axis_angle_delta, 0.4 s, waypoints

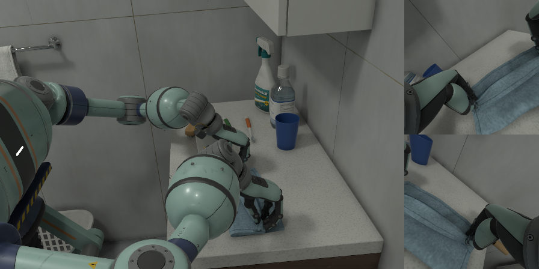R 594 21 891, 0 0 -100, 99 11 0, 0, tips 15 36 125, 21 52 126, 4 51 124, -13 50 122. L 563 233 893, 0 -1 -100, -99 -10 0, 0, tips 17 -39 124, 21 -53 126, 3 -51 124, -12 -50 122. Camera 463 -610 1479, 1 87 -49, 100 -5 -7

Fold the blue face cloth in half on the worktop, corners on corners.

right position: 0.0 0.0 0.0; gripper: 4.6; thumb: 0.0 -1.9 0.0; index: 0.0 2.5 -0.1; middle: 0.0 2.5 0.1; ring: 0.1 2.6 -0.1
left position: 0.0 0.0 0.0; gripper: 4.5; thumb: -0.2 2.2 0.1; index: 0.0 -2.3 0.0; middle: 0.1 -2.5 0.1; ring: 0.0 -2.6 0.0
